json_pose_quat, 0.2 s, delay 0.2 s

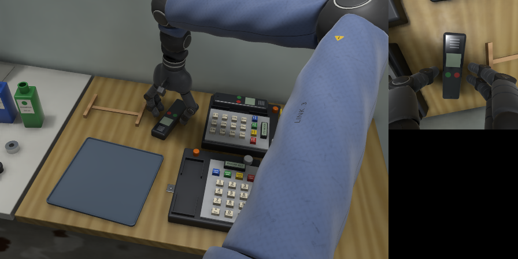R 834 6 35, 1 3 -100, 20 98 3, 63, tips 0 -44 177, 15 42 178, -15 42 178. Base. Camera 40 -224 806, 69 13 -71, 25 -97 6
{"arm": {"position": [0.834, 0.006, 0.035], "rotation": [0.002, 0.099, 0.995, 0.016], "gripper": 0.063, "thumb": [0.000, -0.044, 0.177], "index": [0.015, 0.042, 0.178], "middle": [-0.015, 0.042, 0.178]}, "base": [0.000, 0.000, 0.000]}

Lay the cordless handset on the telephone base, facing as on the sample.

{"arm": {"position": [0.833, 0.006, 0.026], "gripper": 0.052, "thumb": [0.000, -0.039, 0.177], "index": [0.015, 0.037, 0.178], "middle": [-0.015, 0.037, 0.178]}}
